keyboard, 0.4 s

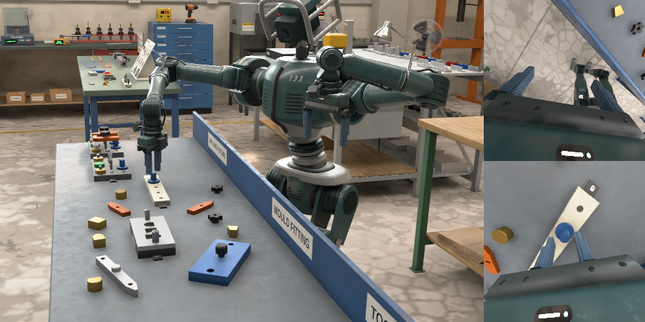R -293 601 1989, 0 100 -1, 48 1 88, 37. L 229 381 1582, 0 100 0, -70 0 72, 110. Base. Camera 666, 0 27 96, 100 -2 0

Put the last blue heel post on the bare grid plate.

R> f19
